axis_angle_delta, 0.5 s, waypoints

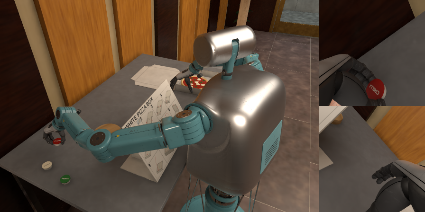R 453 -219 133, 0 0 -100, 90 43 0, 96, tips 15 -12 123, 22 106 124, 4 106 126. L 669 468 73, 0 0 -100, -86 -50 0, 32, tips 15 -24 124, 22 -72 125, 4 -71 124. Base. Camera -261 744 885, 55 -59 -59, -74 -67 -2

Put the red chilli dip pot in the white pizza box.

right position: 0.0 0.0 0.0; thumb: 0.0 0.0 0.0; index: 0.0 0.0 0.1; middle: 0.0 0.0 0.0
left position: -8.1 -5.7 16.1; rotation: -0.34 0.92 -0.19 0.2; gripper: 1.8; thumb: 0.1 -1.0 -0.2; index: -0.1 0.9 -0.2; middle: 0.0 0.1 0.0
base: 0.0 0.0 0.0
